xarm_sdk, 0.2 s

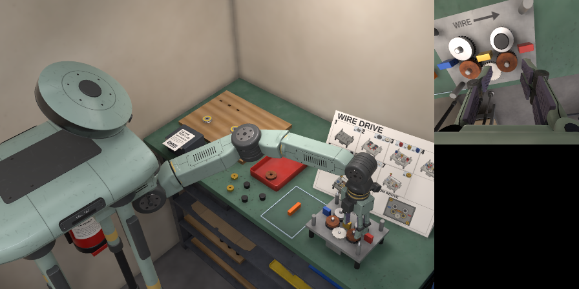R 653 -489 129, 0 0 -100, -14 -99 0, 50. Camera -168 -1031 1335, 42 62 -66, 77 -63 -10
arm.set_servo_cartesian([653.5, -488.8, 128.7, 179.8, 0.0, -8.1])
arm.set_gripper_position(353)

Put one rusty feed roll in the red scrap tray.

arm.set_servo_cartesian([653.0, -489.4, 114.8, 179.8, 0.0, -8.1])
